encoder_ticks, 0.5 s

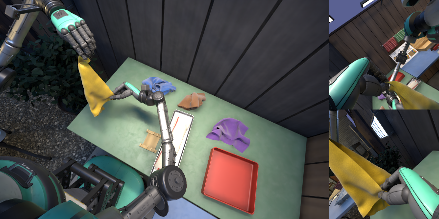R joints 54 29 -61 71 134 -62 -9, 458 39 958, -70 67 -26, 69 72 -1, 0, tips 16 40 125, 23 49 125, 4 49 126, -12 47 122, -27 49 109. L joints 68 30 -32 79 126 -96 -56, 459 78 1184, -20 -54 -82, 28 77 -57, 0, tips 13 -39 125, 18 -51 126, 3 -48 126, -13 -47 121, -28 -48 110. Torso joints 288. Base. Camera 238 -305 1560, 41 15 -90, 45 -89 5
2661,2373,1349,2861,3575,1340,1948,0,16,40,125,23,49,125,4,49,126,-12,47,122,-27,49,109,2822,2395,1686,2951,3477,952,1410,0,13,-39,125,18,-51,126,3,-48,126,-13,-47,121,-28,-48,110,288,0,0,2048

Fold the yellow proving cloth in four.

2661,2373,1349,2861,3575,1340,1948,0,18,65,115,20,36,120,5,41,122,-12,47,122,-27,48,109,2823,2395,1686,2951,3477,952,1410,0,17,-63,116,19,-36,120,4,-41,122,-13,-47,121,-28,-48,110,288,0,0,2048
